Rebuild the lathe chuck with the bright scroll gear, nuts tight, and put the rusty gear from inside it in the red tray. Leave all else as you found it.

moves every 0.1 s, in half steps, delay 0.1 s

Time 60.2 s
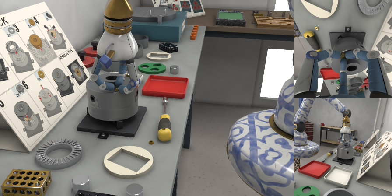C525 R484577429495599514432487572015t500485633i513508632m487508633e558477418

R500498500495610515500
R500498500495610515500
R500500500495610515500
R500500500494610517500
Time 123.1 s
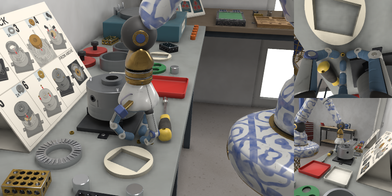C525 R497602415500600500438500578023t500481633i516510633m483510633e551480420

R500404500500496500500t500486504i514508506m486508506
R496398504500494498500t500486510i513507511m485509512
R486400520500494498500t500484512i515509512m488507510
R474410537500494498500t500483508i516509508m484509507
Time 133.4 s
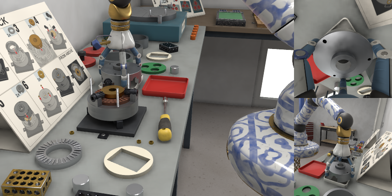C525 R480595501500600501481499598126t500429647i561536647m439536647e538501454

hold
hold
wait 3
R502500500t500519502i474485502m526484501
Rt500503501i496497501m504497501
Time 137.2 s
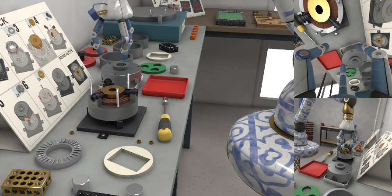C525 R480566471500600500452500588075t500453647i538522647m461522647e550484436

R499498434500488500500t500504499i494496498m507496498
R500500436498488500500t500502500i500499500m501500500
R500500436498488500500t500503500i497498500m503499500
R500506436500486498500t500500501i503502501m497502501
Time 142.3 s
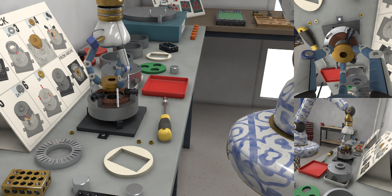C525 R480574442500600500435500576052t500466646i531517646m472516645e553480427

R527452531500442500500
R545472552500430500500
R557494567502426500500
R564504572502426500500
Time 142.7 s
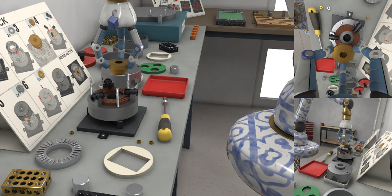C525 R486565449500600500412500547052t500466646i531517646m472516645e560477428

R564510572500426500500
R554534561500420498500
R541558544502414498500
R520580522502418500500
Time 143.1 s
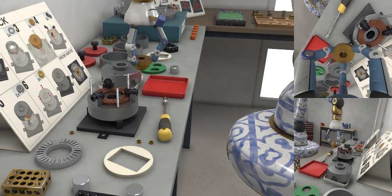C525 R499570464500600499400500490052t500466646i531517646m473516645e566475433

R507590507502426500500
R502586500502434500500
R502576498502442500500
R500556496500466500500
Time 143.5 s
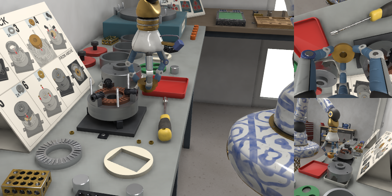C525 R502591467500600500426500433052t500466646i531517646m473516645e560480441

R500534498i474486489m524485489
R500514500
R500502500500500502500
hold
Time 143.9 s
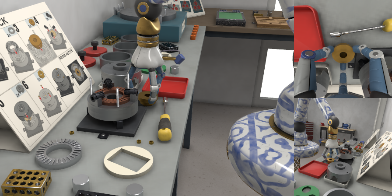C525 R502598467500600500433500426052t500466646i531518646m472516646e558482443

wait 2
Rt500515495i480489492m519488492
Rt500505499i493496498m507496498
Rt500499500i501500500m499500500
Rt500499500i501501500m499501500
Rt500499500i501501500m499501500
Rt500498500i501501500m498501500
Rt500494500i504503500m494503500
Rt500494500i505503500m493503500
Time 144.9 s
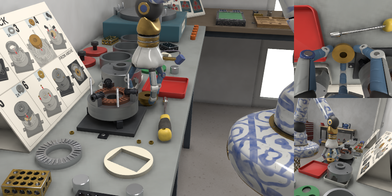C525 R502598467500600500433500426058t500463646i533519646m470518646e558482443

Ri503502501
hold
Rm499501501
Rt500500501
hold
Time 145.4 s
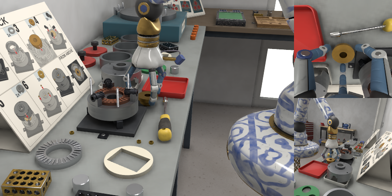C525 R502598467500600500433500426070t500457647i537522647m463521647e558482443

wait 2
R500486500
R500470500500506500500t500497500i502501500m498501500
R500448500500540500500t500495500i505502500m495503500
R500430500500578498500
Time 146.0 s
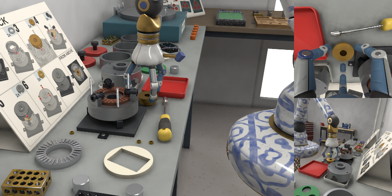C525 R502595467499600500431500427070t500457647i537522647m463521647e559481442

R500420500500596498500
R498418500500602500500i501501500
R493424495498602500500
R486436485498602500500
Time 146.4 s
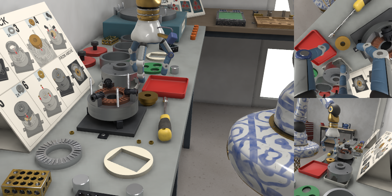C525 R502578466500600501401500487080t500453647i541523647m458524647e565476434

R473456471498604498500
R462474458498604498500
R450492447500602500500
R446500439500604500500
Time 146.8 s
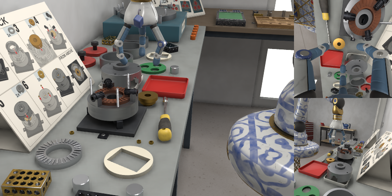C525 R496567460500600500421500562080t500452647i541524647m458524647e564475429

R443502435498604500500e467512487
R443502437498604500500
R448506441500604502500
R452512443500602502500
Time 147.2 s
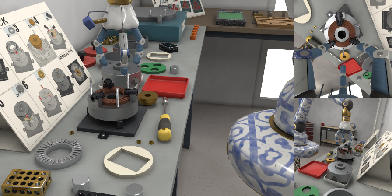C525 R484567447501600500490500599080t500452647i541524647m458524647e556478426

R464526457498600502500
R475542472498590502500
R488548485500554500500
R498544496500518500500
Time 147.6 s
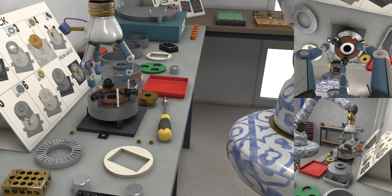C525 R475574437501600500564500577080t500452647i541524647m458524647e547483420

R502536502
R502526502
R500514500
hold
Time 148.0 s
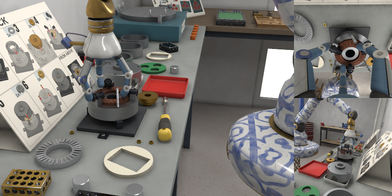C525 R475581437501600500566500575080t500452647i541524647m458524647e546484420

hold
hold
R500498500t500505500i496497500m504497500
R500496498500500502500
Rt500505500i496498500m504497500
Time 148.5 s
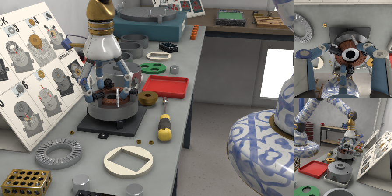C525 R475582437500600500566500575078t500453647i541523647m459524647e545484420

Rt500500499i495498500m505498500
Ri495498500m505498500
Ri496497500m505498500
Ri496497500m505497500
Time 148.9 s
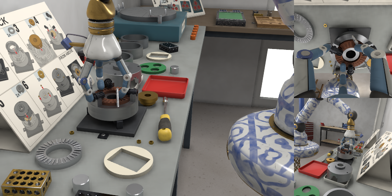C525 R475582436500600500566500575067t500455646i534520647m465520647e546484420

Rt500500501i495497500m505497500
Ri495497500m505497500
Ri495497500m505497500
Ri495497500m505497500
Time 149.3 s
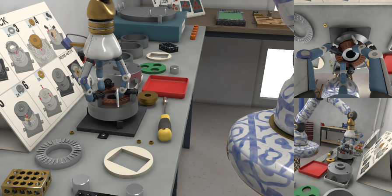C525 R475582436499600500566500575060t500455647i530517647m470517647e546484420

Ri495497500m505497500
Ri495497500m505497500
Ri495497500m505497500
Ri495497500m505497500
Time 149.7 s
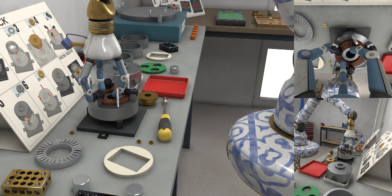C525 R475582436499600500566500575051t500455647i524514647m476514647e546484420

Ri495497500m505497500
Ri495497500m505497500
Ri495497500m505497500
Ri495497500m505497500
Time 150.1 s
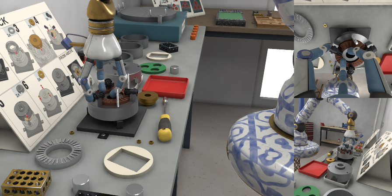C525 R475582436499600500566500575042t500455647i518510647m482511647e546484420

Ri495497500m505497500
Ri495497500m505497500
Ri495497499m505497499
Ri495497499m506497499
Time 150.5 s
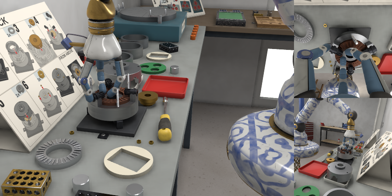C525 R475582436499600500566500575033t500455647i512507647m488507647e546484420

Ri495497500m505497500
Ri496498500m504497500
Ri496498500m504497500
Rt500505499i495498497m505497497
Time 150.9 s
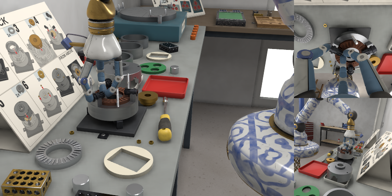C525 R475582436499600500566500575025t500455647i508504647m493504647e546484420

Rt500510498i490494493m511494493
Rt500515496i484491488m516491488
Rt500515497
Ri484491489m516491489
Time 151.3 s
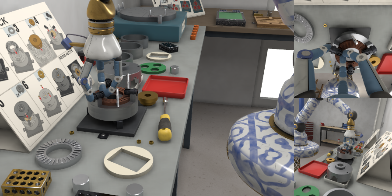C525 R475582436500600500566500575021t500458646i506503646m495503646e546484420

hold
hold
R500484500
R498470500
R500464500
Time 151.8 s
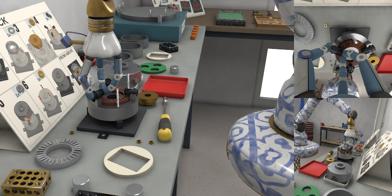C525 R475579436499600500566500575021t500458646i506503646m495503646e546483420

R500462504
R496456517500494500500
R491456529500484500500
R491470529500448500500
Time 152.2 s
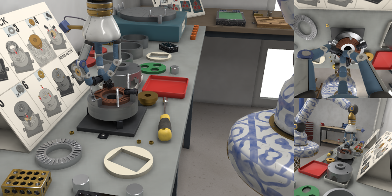C525 R474570439499600500564501577021t500458646i506503646m495503646e549482420

R492486521502412498500
R494492519502396500500
R494494519500394500500
R494492521500394500500
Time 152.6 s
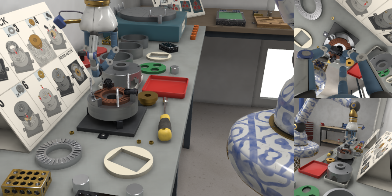C525 R472567444500600500493500600021t500458646i506503646m495503646e548483426

R494494521500394500500
R494494523500394500500
R492496525500394500500
R491496527500394502500
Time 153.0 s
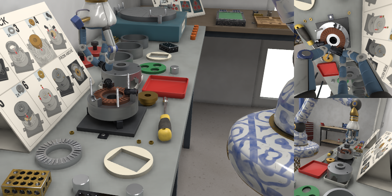C525 R471566449500600500429500570021t500458646i506503646m495503646e548484430

R491494527500394502500
R493496527500394500500
R493498527502394500500
R493498527502394500500
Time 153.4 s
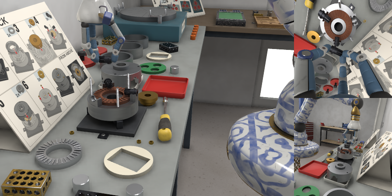C525 R469565455500600499400500496021t500458646i506503646m495503646e546486436

R492500525500394500500
R492504523500394502500e498516536
R494504521500394502500
R494504519500394500500
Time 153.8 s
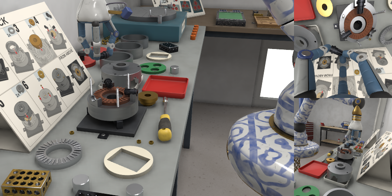C525 R468565460500600500435500424021t500458646i506503646m495503646e545489443

R494506519502394500500
R496510517500394502500
R496514517500400502500
R492540525500436502500
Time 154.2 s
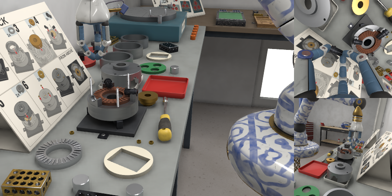C525 R466567464500600500510500401021t500458646i506503646m495503646e545493450

R491568529500474500500
R494588521
R499598508
R502596502
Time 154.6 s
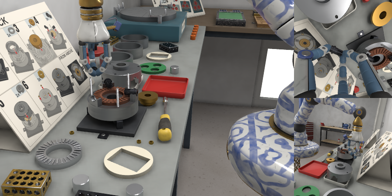C525 R465583469501600499531499405021t500458646i506503646m495503646e542500455

R502586498
R502562498
R500536500502500502500
R500516500
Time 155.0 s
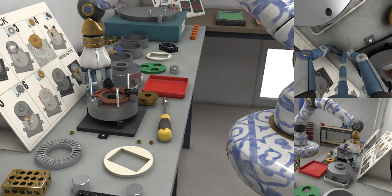C525 R465600469501600500530499405021t500458646i506503646m495503646e538505458

R500504500
hold
hold
R500500500
hold
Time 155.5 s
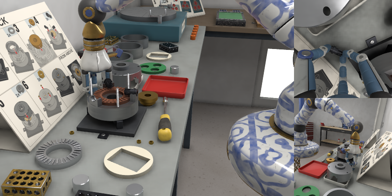C525 R465600469500600501530501405020t500458646i506503646m495503646e538506458

hold
hold
R500500500
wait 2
Ri485492490m515491489
R500500500500500500500t500510498i490494493m510494493
Rt500503499i498498498m502498498
Rt500499500i502500500m498500500
Rt500499500i503500500m497500500
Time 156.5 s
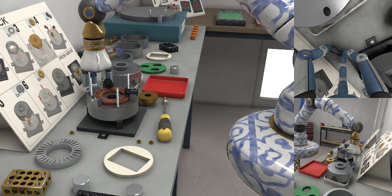C525 R465600469500600501530501405022t500457646i507503646m494503646e538505458

Rt500498500i504501500m497501500
Rt500498500m497501500
Rt500494500i508504500m492504500
Rt500489500i516510500m483509500
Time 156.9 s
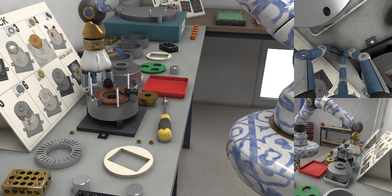C525 R465600469500600501530501405029t500454646i510505646m491505646e538506458

Rt500485500i524515500m476514500
Ri524515501m475515501
Rt500496500m483510500
Rt500501500
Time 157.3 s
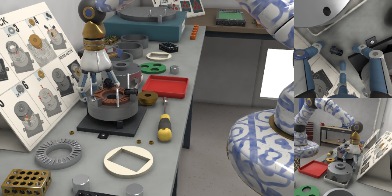C525 R465600469500600501530500405077t500439646i534519647m466519647e538506458

Rt500504500i502502500m498502500
Rt500504500
Rt500505500m500501500
Rt500504500
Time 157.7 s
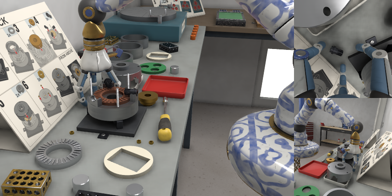C525 R465600469500600501530500405082t500443646i539523647m461522647e538506458

Rt500505500
Rt500504500
Rt500505500
Rt500505500
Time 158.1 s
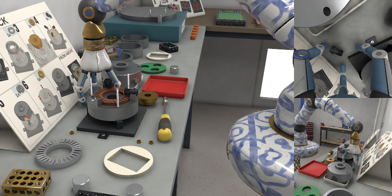C525 R465600469500600501530500405078t500449646i539523647m461523647e538506458

Rt500505500
Rt500504500
hold
hold
R500496500
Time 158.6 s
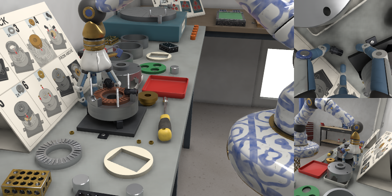C525 R465600469500600501530500405074t500455647i539523647m461523647e538506458

R500482500
R500464500500504500500t500497500i503501500m497501500
R500444500498524500500
R500428500498548500500m498501500
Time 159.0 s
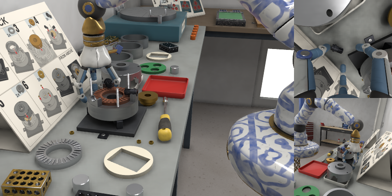C525 R465596469500600501529501404075t500454647i539523647m461523647e539504457

R500416500500564498500
R500408498500572498500
R507408491500582498500
R516416480498588498500
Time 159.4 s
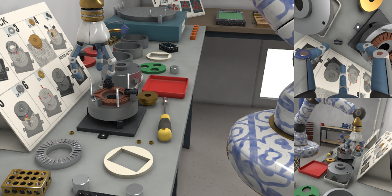C525 R465578469500600500484500401079t500452647i541524647m459524647e541497452

R528438461498592500500
R543462445500594498500
R554486434500588498500
R555506430498582498500
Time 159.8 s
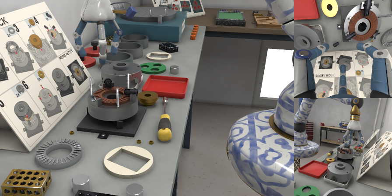C525 R471564461500600500424500435080t500452646i541524647m459524647e548487442

R555518430498584498500
R552526434498586498500
R543536447498572498500
R531546465498552498500
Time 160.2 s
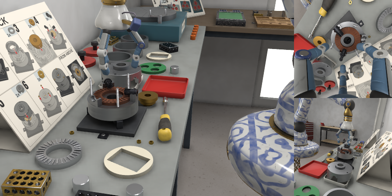C525 R483568445500600500400500495080t500452646i541524647m459524647e558478431

R514550482500528498500
R505546493500510500500
R502536500
R500526502
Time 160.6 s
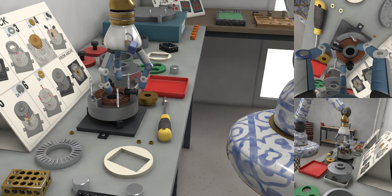C525 R487578440500600500402500520080t500452646i541524647m459524647e558478429

R500514500
hold
hold
hold
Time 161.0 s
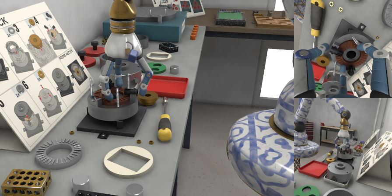C525 R487582440500600500402500520080t500452646i541524647m459524647e556479430

R498498500t500503500i497499500m502499500
R496498500500498498500t500505500i495498500m504498500
Rt500505500
R500500500500500500500t500505500i496497500m504498500
Rt500499500i496497500m504497500
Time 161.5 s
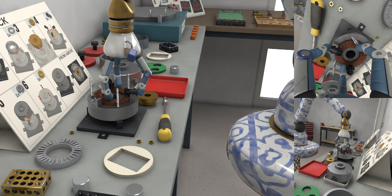C525 R487582441501600500402501519072t500456647i537522647m462522647e556479430

Rt500499500i496497500m504497500
Ri495498500m504497500
Ri495498500m504498500
Ri495497500m505498500
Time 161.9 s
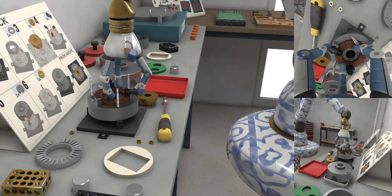C525 R487582441500600500402500520066t500455647i533519647m466519647e556479430

Ri495497500m505498500
Ri496497500m504498500
Ri495497500m504497500
Ri495497500m504497500
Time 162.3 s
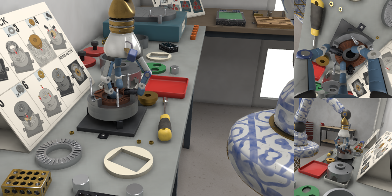C525 R487582441500600500402500520057t500455647i528516647m471517647e556479430

Ri495497500m504497500
Ri495497500m504498500
Ri495497500m504498500
Ri495497500m504498500
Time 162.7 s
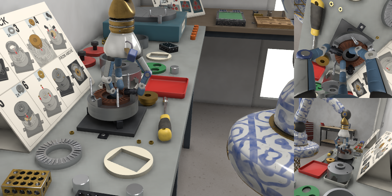C525 R487582441500600500402500520049t500455647i522513647m476514647e556479430

Ri495497500m504498500
Ri495497500m504498500
Ri495497500m504498500
Ri495497500m504497500
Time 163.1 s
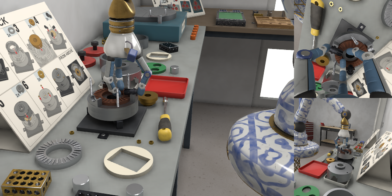C525 R487582441500600500402500520042t500455647i516509647m480511647e556479430

Ri495497500m504497500
Ri495497500m505497500
Ri495497500m505498500
Ri495497500m505498500
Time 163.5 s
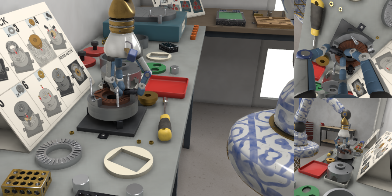C525 R487582441500600500402500520033t500455647i510506647m485508647e556479430

Ri495497499m505497500
Rm505497500
Ri497498499m505497500
Rm505497500
